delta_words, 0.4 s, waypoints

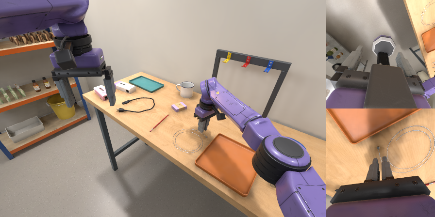R 185 507 567, -1 100 2, -83 0 -56, 12. L -182 218 349, 0 100 0, 100 0 6, 94. Camera 546, 0 57 82, 100 0 0

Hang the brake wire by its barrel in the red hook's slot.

R right 1 down 26 tipnear 1 ccw 3 L right 0
